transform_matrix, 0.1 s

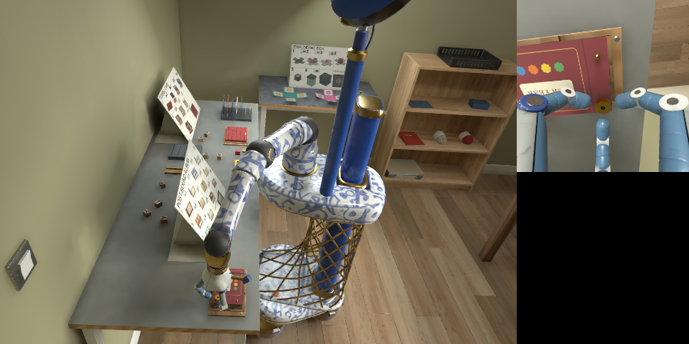R 249 606 45, 0 0 -100, 44 90 0, 35, tips 0 -25 132, 22 13 133, -22 13 133. Base. Camera 67 1292 1060, 10 -80 -59, -98 -17 7
matrix: -0.897 0.443 0.001 0.249 0.443 0.897 -0.005 0.606 -0.003 -0.004 -1.000 0.045; gripper: 0.035; thumb: 0.000 -0.025 0.132; index: 0.022 0.013 0.133; middle: -0.022 0.013 0.133
base: 0.000 0.000 0.000

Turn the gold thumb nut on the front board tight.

matrix: -1.000 -0.004 0.003 0.249 -0.004 1.000 -0.004 0.606 -0.003 -0.004 -1.000 0.046; thumb: 0.000 -0.026 0.133; index: 0.022 0.013 0.132
